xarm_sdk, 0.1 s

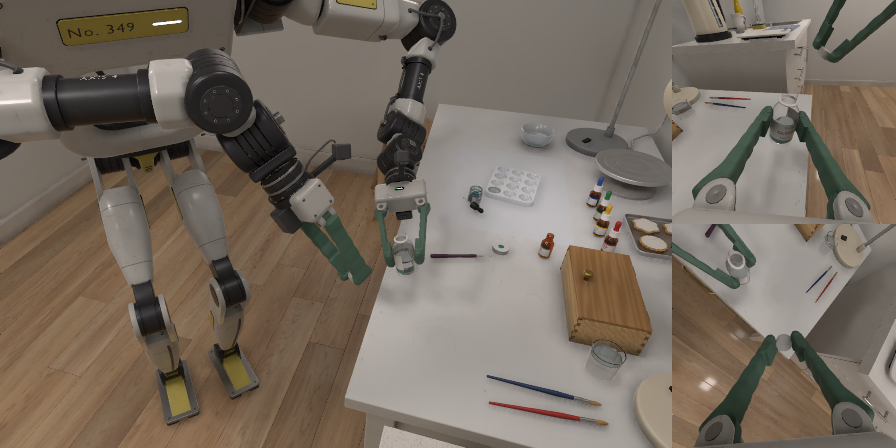R 634 188 169, 38 42 -82, 88 10 46, 22. L 580 328 103, 82 -50 -28, -56 -79 -24, 35. Camera 1101 -98 655, -71 39 -59, 48 88 1
right.set_servo_cartesian([633.9, 188.3, 168.7, 150.9, -19.7, 107.2])
right.set_gripper_position(153)
left.set_servo_cartesian([579.6, 327.7, 103.5, -139.3, -68.5, -73.8])
left.set_gripper_position(238)

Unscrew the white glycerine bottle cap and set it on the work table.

right.set_servo_cartesian([639.6, 190.8, 158.6, 153.5, -23.8, 98.8])
right.set_gripper_position(9)
left.set_servo_cartesian([565.8, 348.5, 106.5, -154.3, -71.7, -56.6])
left.set_gripper_position(0)
